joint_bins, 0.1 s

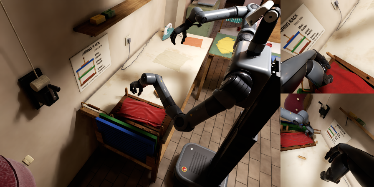R joints 91 109 -81 133 104 -49 8, 500 -258 1261, 0 0 -100, 81 58 0, 40, tips 17 19 124, 26 75 125, 6 75 125, -15 75 121. L joints 28 27 -35 94 19 -68 25, 638 123 999, 2 7 -100, -95 30 0, 18, tips 18 -28 123, 25 -63 124, 6 -63 124, -13 -40 66. Torso joints 812. Base. Camera 169 935 1885, 35 -64 -69, -88 -48 0

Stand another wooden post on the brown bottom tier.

128 128 128 128 128 128 128 106 128 128 128 128 128 128 128 128 128 128 128 128 129 130 132 125 133 129 125 58 127 129 128 128 126 128 128 128 128 128 128 128 128 128 128 128
